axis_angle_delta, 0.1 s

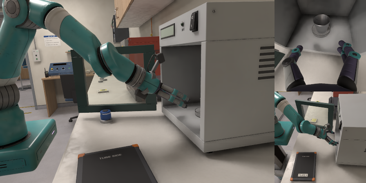R 606 -157 113, 83 14 -54, 17 -99 0, 89, tips 0 -52 122, 10 51 123, -10 51 123. Camera 409 -660 251, 17 96 -21, 98 -18 -6

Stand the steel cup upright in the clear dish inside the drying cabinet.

position: -1.8 0.0 0.2; rotation: 0.19 0.81 0.56 0.5; gripper: 8.9; thumb: 0.0 0.0 0.0; index: 0.0 0.1 0.1; middle: 0.0 0.0 0.0
